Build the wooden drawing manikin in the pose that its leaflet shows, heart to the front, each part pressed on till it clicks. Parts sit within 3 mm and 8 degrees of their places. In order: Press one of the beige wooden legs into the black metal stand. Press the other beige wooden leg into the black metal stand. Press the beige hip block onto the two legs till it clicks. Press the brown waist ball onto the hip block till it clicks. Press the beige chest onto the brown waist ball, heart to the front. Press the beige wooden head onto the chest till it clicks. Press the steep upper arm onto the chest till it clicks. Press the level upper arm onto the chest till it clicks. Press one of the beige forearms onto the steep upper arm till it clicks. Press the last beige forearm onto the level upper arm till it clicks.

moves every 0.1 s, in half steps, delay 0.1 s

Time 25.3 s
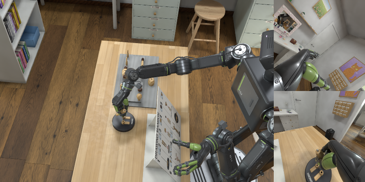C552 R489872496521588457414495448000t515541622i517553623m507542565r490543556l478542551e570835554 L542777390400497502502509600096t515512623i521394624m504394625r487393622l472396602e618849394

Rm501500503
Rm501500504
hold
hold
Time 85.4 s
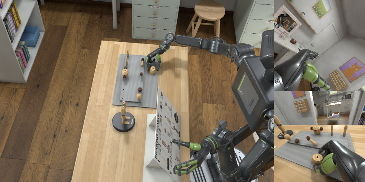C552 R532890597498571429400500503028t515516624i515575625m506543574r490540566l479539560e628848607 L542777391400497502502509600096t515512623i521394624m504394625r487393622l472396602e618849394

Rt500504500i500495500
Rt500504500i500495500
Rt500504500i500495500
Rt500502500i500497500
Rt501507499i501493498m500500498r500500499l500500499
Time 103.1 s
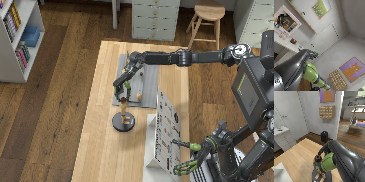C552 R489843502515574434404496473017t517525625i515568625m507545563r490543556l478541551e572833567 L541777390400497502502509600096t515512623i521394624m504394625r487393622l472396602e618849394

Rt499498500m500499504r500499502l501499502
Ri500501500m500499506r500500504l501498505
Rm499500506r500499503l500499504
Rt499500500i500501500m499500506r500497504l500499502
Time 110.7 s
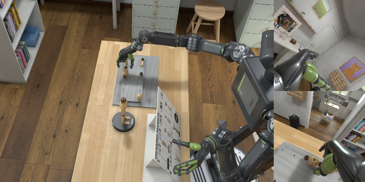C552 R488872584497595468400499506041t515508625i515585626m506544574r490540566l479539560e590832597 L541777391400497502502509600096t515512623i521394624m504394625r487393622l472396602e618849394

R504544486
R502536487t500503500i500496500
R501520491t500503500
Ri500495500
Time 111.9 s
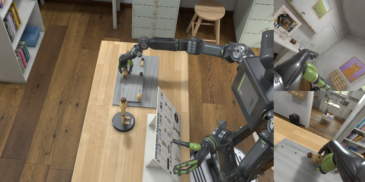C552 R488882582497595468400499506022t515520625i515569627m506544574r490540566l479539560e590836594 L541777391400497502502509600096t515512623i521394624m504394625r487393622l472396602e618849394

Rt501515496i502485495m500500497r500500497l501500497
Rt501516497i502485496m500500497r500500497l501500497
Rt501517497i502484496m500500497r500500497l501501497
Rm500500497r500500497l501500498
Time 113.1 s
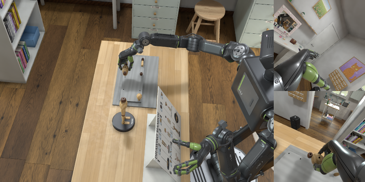C552 R489867574497595468400499506020t515520624i515568626m507544564r490541557l479541551e589832596 L542777391400497502502509600096t515512623i521394624m504394625r487393622l472396602e618849394

R501454430e481488487
R501452430r500502499l500501500
R503452430
R503454430501500497500
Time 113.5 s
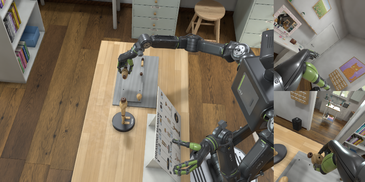C552 R488857559497595468400499506021t515520624i515568626m507545563r490542556l478542551e586830594 L541777390400497502501509600096t515512623i521394624m504394625r487393622l472396602e618849394

R502454432
R501454430
R503454430
R503454430
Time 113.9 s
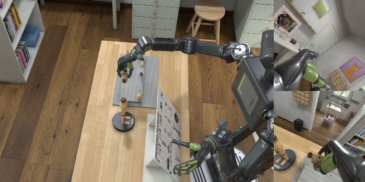C552 R489848544498595469400501507021t515520624i515568626m507545563r490543556l478542551e581828588 L541777390400497502502509600096t515512623i521394624m504394625r487393622l472396602e618849394

R502454432
R502454432
R502454432
R502454432
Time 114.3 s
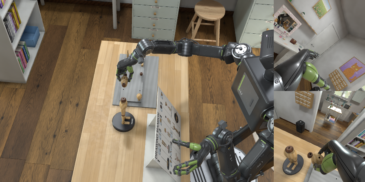C552 R489838529499595469400501506021t515520624i515568626m507545563r490543556l478542551e575826580 L541777390400497502502509600096t515512623i521394624m504394625r487393622l472396602e618849394

R502454432502500499500
R502454432
R503456434
R504462444
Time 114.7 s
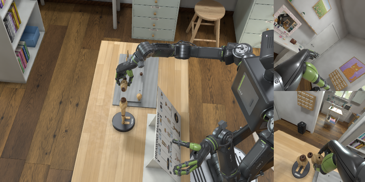C552 R489829514499595470400501507021t515520624i515568626m507545563r490543556l478542551e568820570 L541777390400497502501509600096t515512623i521394624m504394625r487393622l472396602e618849394

R503470457
R503482476
hold
hold
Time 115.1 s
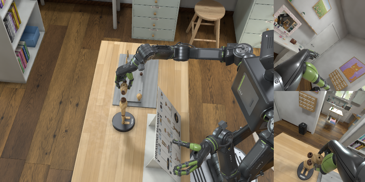C552 R489824506499595470400501507021t515520624i515568626m507545563r490543556l478542551e565817562 L542777390400497502502509600096t515512623i521394624m504394625r487393622l472396602e618849394

hold
hold
hold
R503500503
hold
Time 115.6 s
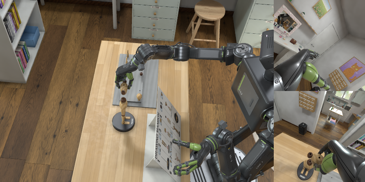C552 R489824507499595470400501506021t515520624i515568626m507545563r490543556l478542551e565817562 L541777390400497502502509600096t515512623i521394624m504394625r487393622l472396602e618849394

hold
hold
R500500487498500501500e498496494
R501504475496500501500
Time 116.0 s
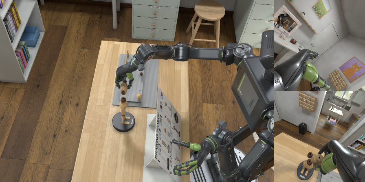C552 R489824507499595470400501507021t515520624i515568626m507545563r490543556l478542551e566817563 L541777390400497502502509600096t515512623i521394624m504394625r487393622l472396602e618849394

R500506473497500503500
R499504477
R502500485499498503500
R503498495
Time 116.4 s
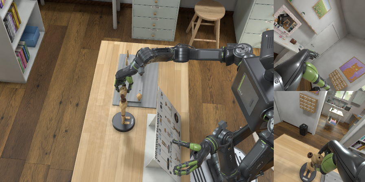C552 R488826502498595468400500506021t515520624i515568626m507545563r490543556l478542551e565817560 L541777390400497502502509600096t515512623i521394624m504394625r487393622l472396602e618849394

hold
hold
R503498503
R503502503
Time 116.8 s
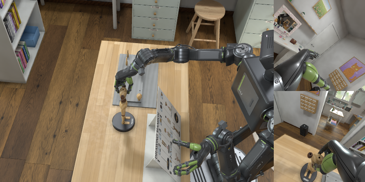C552 R488826501497594467400499506021t515520624i515568626m507545563r490543556l478542551e565818560 L542777390400497502502509600096t515512623i521394624m504394625r487393622l472396602e618849394

R503506501
R503508501
R503510501
R503510501
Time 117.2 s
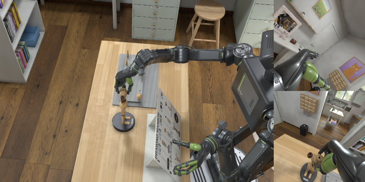C552 R488828501497594467400499506021t515520624i515568626m507545563r490543556l478542551e565819560 L541777390400497502502509600096t515512623i521394624m504394625r487393622l472396602e618849394

hold
hold
hold
R503500501t502526493i505474491m500500501r500500501
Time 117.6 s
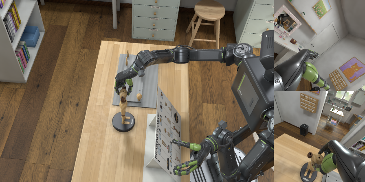C552 R488829501497594467400499506021t515520624i515568626m507545563r490543556l478542551e566820561 L542777390400497502502509600096t515512623i521394624m504394625r487393622l472396602e618849394

R503504501t504539485i508462482
R503506501t504542483i507460479
R503506501t504542483i507459479m500500499r500500499
R501506502
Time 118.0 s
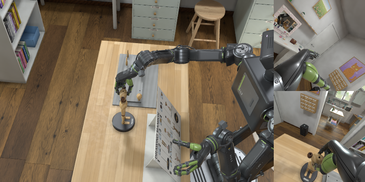C552 R488830501497594467400499506019t515522624i515567626m507545564r490543557l478542551e566820561 L542777390400497502502509600096t515512623i521394624m504394625r487393622l472396602e618849394

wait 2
R501506502500502500500
hold
R503508501501504502500
R501512502
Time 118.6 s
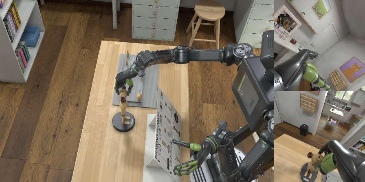C552 R488830501497594467400499506019t515522624i515567626m507545563r490543556l478542551e566820561 L542777390400497502502509600096t515512623i521394624m504394625r487393622l472396602e618849394

R501516502502502499500
R501520502
R501524502
R501526502
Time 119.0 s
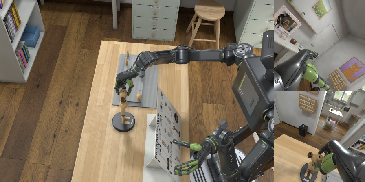C552 R488830501495594467400498508019t515522624i515567626m507545563r490543556l478542551e566821561 L542777390400497502502509600096t515512623i521394624m504394625r487393622l472396602e618849394

R501528502
R501530502
R501532502
R501536502
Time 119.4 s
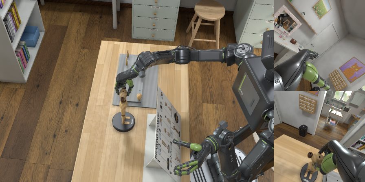C552 R488830501495594467400497507019t515522624i515567626m507545563r490543556l478542551e566821561 L542777390400497502502509600096t515512623i521394624m504394625r487393622l472396602e618849394

R501536502
R499498503499500498500
R499498503501500497500
hold
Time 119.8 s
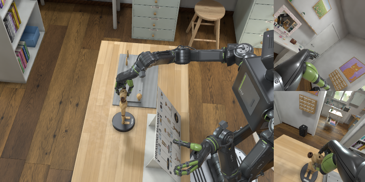C552 R488830501495594466400498507019t516522624i515567625m507545563r490543556l478542551e566821561 L542777390400497502502509600096t515512623i521394624m504394625r487393622l472396602e618849394

hold
hold
hold
R501498504501500497500
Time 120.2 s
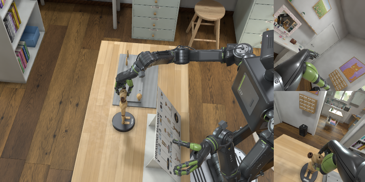C552 R488830501495594467400498507019t515521624i515567625m507545563r490543556l478542551e566821561 L542777390400497502502509600096t515512623i521394624m504394625r487393622l472396602e618849394

R501494504
R501492502
R503490503
Rt505543482
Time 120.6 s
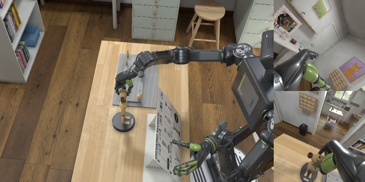C552 R488830501497595468400499507020t515521624i515567625m507545563r490543556l478542551e566820560 L541777390400497502502509600096t515512623i521394624m504394625r487393622l472396602e618849394

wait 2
Rt502523494i504478493
R501492504t500499500i500499500
R503494503t500498500i500502500
R503490503t500497500i500504500
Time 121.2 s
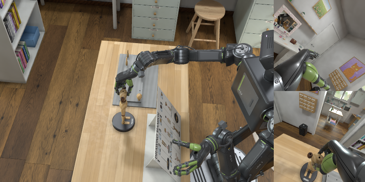C552 R488830501496595468400499507021t515520625i515567626m507545563r490543556l478542551e566820561 L541777390400497502502509600096t515512623i521394624m504394625r487393622l472396602e618849394

R503472510t500493499i500510499m500499503r500499502l500499501
R507452521t500491499i500514499m500499506r500497503l501498505
R521448548494500500500t500495500i500509500m500500506r500498506l500499503
R535458573488500502500t500499500m500500506r500499504l501498503
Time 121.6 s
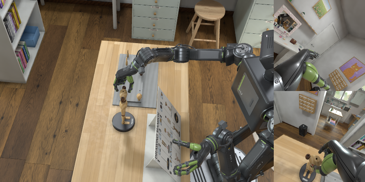C552 R488824503496594467400499507033t515512624i515577625m507544566r490541558l478541553e565817561 L542777390400497502502509600096t515512623i521394624m504394625r487393622l472396602e618849394

R547484592485500500500t500502500m500500506r500500503l501498503
R551508597484500501500r500500502
R547536592482498502500r500500502l500500502
R543560579479498500500r500500502l500500502
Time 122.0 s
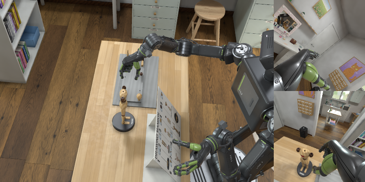C552 R497820521495590458400498508035t515512624i515581625m507544573r490540563l479538557e573822578 L542777390400497502502509600096t515512623i521394624m504394625r487393622l472396602e618849394

R535580565479498500500r500500502e580552576
R529590554479498500500r500500502l500500501
R528594550479500500500l500501501
R527596548479500500500
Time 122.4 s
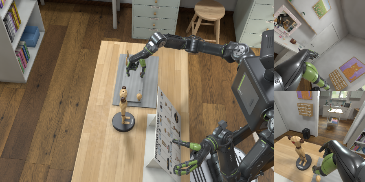C552 R504836536495583444400499507035t515512624i515581625m507544574r490540565l479538559e590834595 L541777390400497502502509600096t515512623i521394624m504394625r487393622l472396602e618849394

R527596548480500502500
R525594547482500502500
R520594531485500500500
R514588512490500501500
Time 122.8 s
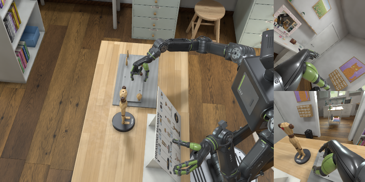C552 R510857546494573432400499507035t515512624i515581625m507544574r490540566l479539560e606842603 L542777390400497502502509600096t515512623i521394624m504394625r487393622l472396602e618849394

R508572498
R503554491
R501528491500500500500
hold
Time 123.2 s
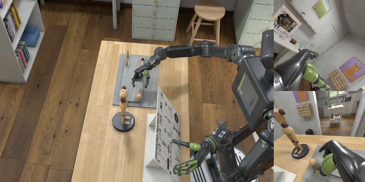C552 R511873547494570428400499507035t515512624i515581625m507544574r490540566l479539560e612849600 L541777390400497502502509600096t515512623i521394624m504394625r487393622l472396602e618849394

hold
hold
R502498499
R501500496t500505501i500495500
R498514482499498498500
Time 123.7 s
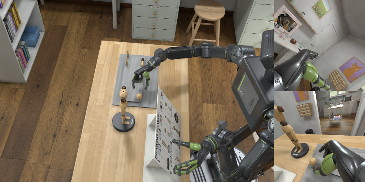C552 R511874547494570428400499507035t515512624i515581625m507544574r490540566l479539560e612849600 L542777391400497502502509600096t515512623i521394624m504394625r487393622l472396602e618849394

R498530467501498497500t500505500i500495500
R499536463t500504500i500495500
R498528467t500503499
R500514481t501517497i502483497m500500498r500500498l500500498
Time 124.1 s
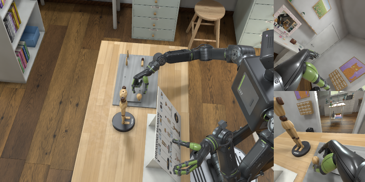C552 R511880541496570429400500506026t515518624i515575625m507544574r490540566l479539560e610852596 L541777390400497502502509600096t515512623i521394624m504394625r487393622l472396602e618849394

Rt500506499i501493499m499500500r499500500l500500499
R504498499t499498501i499504501m500500501r500500501l500500501
Rt499494501i499508501r500500501
Rt499495501
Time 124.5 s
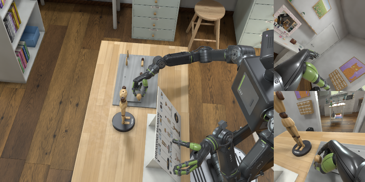C552 R510882539495570429400500507016t516525624i516568625m506544574r490540566l478539559e610854595 L542777390400497502502509600096t515512623i521394624m504394625r487393622l472396602e618849394

Rt500505500i500495500
Ri500495500
R501498497t500506500i500494500
Rt500505500i500494500
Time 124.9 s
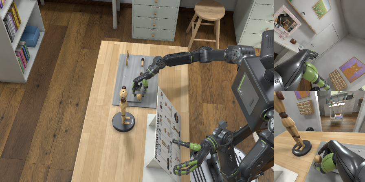C552 R510882539495570429400500507017t515525624i515569626m507544574r490540566l478539560e610854595 L541777390400497502502509600096t515512623i521394624m504394625r487393622l472396602e618849394

R502498499t500502499i500497499l501500499
Rt500506498i501493498m500500498r500500498l501500498
Rt500508498i501493498m500500497r500500497l501500497
Ri501493498m500500497r500500497
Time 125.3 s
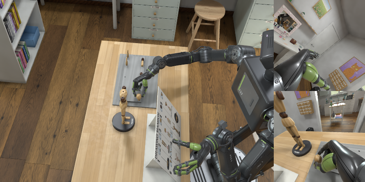C552 R510882539495570429400500507015t515526624i515567625m507544574r490540566l479539559e610854594 L542777390400497502502509600096t515512623i521394624m504394625r487393622l472396602e618849394

Rt500508498m500500497r500500497l500500497
Rm500500497r500500497
R502498499t500509498m500500497r500500497l500500498
Ri501492498m500500497r500500497l501501498
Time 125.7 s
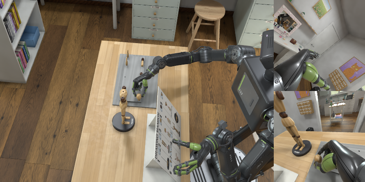C552 R510882539495570429400500507014t515527624i515567625m507544570r490540561l479539556e610854594 L541777390400497502502509600096t515512623i521394624m504394625r487393622l472396602e618849394

Rm500500497l501501498
Rm500500497r500501498l500501498
Rm500500497r500501498l500500498
Rm500500497l500501498
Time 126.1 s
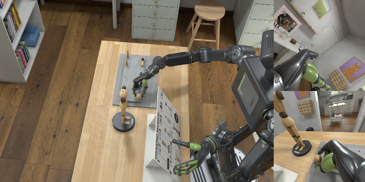C552 R510882539495570429400500507014t515527624i516567625m507544565r490540558l479541553e610854594 L542777390400497502502509600096t515512623i521394624m504394625r487393622l472396602e618849394

Rt501509498i501491498m500501498r499501499
Rt501510498l500501499
R501498497r500501499
Rr500501499
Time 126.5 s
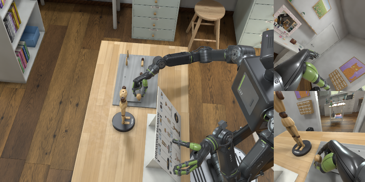C552 R510882539495570429400500507014t516527624i515567625m507545563r490541557l478542551e610854594 L541777390400497502502509600096t515512623i521394624m504394625r487393622l472396602e618849394

Rt500510498r500502499
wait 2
R502494499
R502492499
R502488499
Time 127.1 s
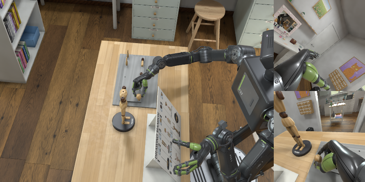C552 R510882538495570429400500507014t516527624i515567625m507545563r490543556l478542551e609854594 L541777390400497502502509600096t515512623i521394624m504394625r487393622l472396602e618849394

R502488499
hold
hold
R502496499
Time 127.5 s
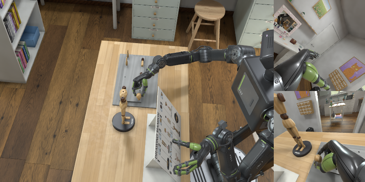C552 R510881539495570429400500507014t515527624i515567625m507545563r490543556l478542551e609853595 L541777390400497502502509600096t515512623i521394624m504394625r487393622l472396602e618849394

hold
R502492499
R502474499
R502452499
R502438499
R502434499i500497500
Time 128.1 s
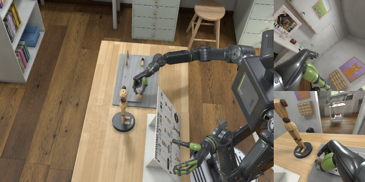C552 R510876539495570429400500507002t516535623i516559623m507545563r490543556l478542551e609852596 L541777390400497502502509600096t515512623i521394624m504394625r487393622l472396602e618849394

R502436499t499497502i499503502m499499511r500497510l501497509
R501458497t499498502i499502502
Rt499500502i499500502
Rt500504500i500497500m500500503
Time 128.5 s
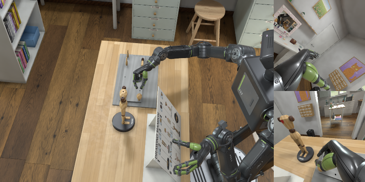C552 R510864538495570429400500507003t515534624i516560625m506543571r490540564l479539558e606848598 L542777390400497502502509600096t515512623i521394624m504394625r487393622l472396602e618849394

R502498499t500505500i501494500
Rt500505500i501494500
Rt500500501i500498500
R504506505t500483500i499516499
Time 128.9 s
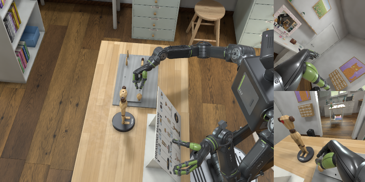C552 R510864538495570429400500506000t515539624i516555626m506543574r490540566l479539560e606848598 L541777390400497502502509600096t515512623i521394624m504394625r487393622l472396602e618849394

R504520513t500474500i499527500
R507532521t500478499i499523500
R506540527
R506536527
